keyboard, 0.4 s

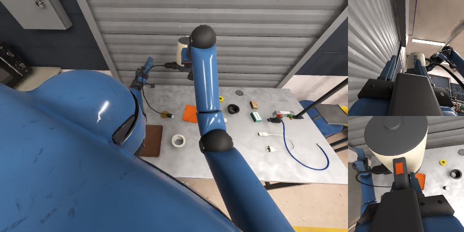R 73 344 547, -5 76 64, 100 3 5, 24. L -136 411 679, 58 -81 13, 12 -7 -99, 52. Base. Head 43 54. Camera 1609, 0 81 58, 100 0 0

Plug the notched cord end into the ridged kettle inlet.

R> a1 r4 s7 x24 L> a52 r14 w7 k1 q6 j2
